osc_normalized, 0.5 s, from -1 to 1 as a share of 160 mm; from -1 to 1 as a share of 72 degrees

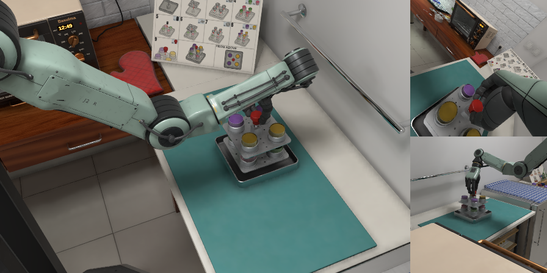R 600 242 992, 0 0 -100, -48 88 0, 27, tips 19 31 148, 31 77 150, 8 77 150, -13 52 67. Camera 385 -657 1866, 5 69 -72, 99 -13 -6

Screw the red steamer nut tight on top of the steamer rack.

[0.000, 0.001, -0.062, 0.000, 0.000, 0.000, 0.80, 0.008, -0.004, 0.005, 0.000, 0.000, 0.000, 0.000, 0.000, 0.000, 0.000, 0.000, 0.000]
